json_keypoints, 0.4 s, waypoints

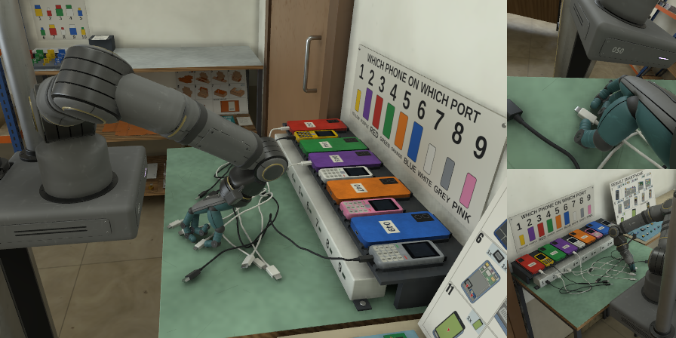R 296 -133 0, -19 -33 -93, -77 63 -7, 11, tips 14 22 91, 14 56 92, 5 36 62. Base. Camera 297 -776 502, 14 88 -46, 99 -15 1
{"arm": {"points": [318.7, -93.7, 111.5, 308.1, -142.7, 1.4, 284.1, -123.1, -0.7], "thumb": [14.4, 22.5, 91.0], "index": [14.4, 56.1, 91.8], "middle": [5.5, 36.3, 62.3]}, "base": [0.0, 0.0, 0.000]}

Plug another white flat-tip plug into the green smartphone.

{"arm": {"points": [328.6, -94.9, 110.2, 312.4, -139.4, -1.1, 288.4, -119.7, -1.2], "thumb": [14.3, 22.6, 91.0], "index": [15.0, 55.6, 91.7], "middle": [5.5, 36.3, 62.0]}, "base": [0.0, 0.1, 0.000]}
